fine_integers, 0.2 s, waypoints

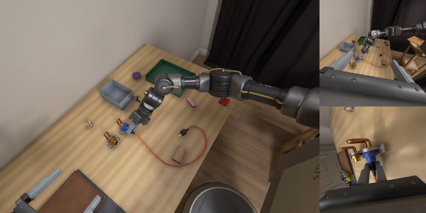R 675 -11 39, 22 69 -69, 2 -71 -70, 19. L 534 253 364, 14 -93 -33, -99 -12 -9, 110. Base. Camera 325 172 788, 35 -42 -84, -81 -59 -5
67508,-1069,3917,-23476,849,-2682,1862,53401,25311,36391,15284,-14430,11822,11000,0,0,0

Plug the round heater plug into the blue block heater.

67380,-1066,3984,-23374,1015,-3136,3,53901,25344,36146,15298,-14397,11781,11000,65,0,5
